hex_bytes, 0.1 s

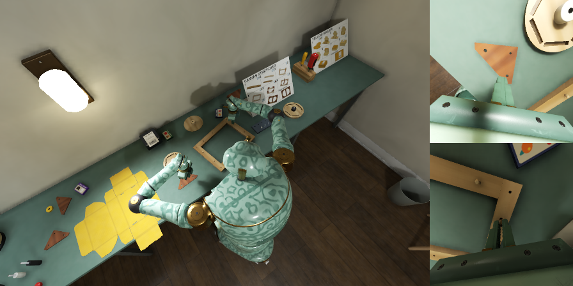R 31 1169 870, 0 100 0, 25 0 97, 7. L -272 1144 446, 0 100 -1, 26 1 97, 0. Base. Camera 1999, -8 86 51, 100 9 0

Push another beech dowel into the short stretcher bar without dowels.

8027FC825800800800FFF800800800800800800FFF800800800
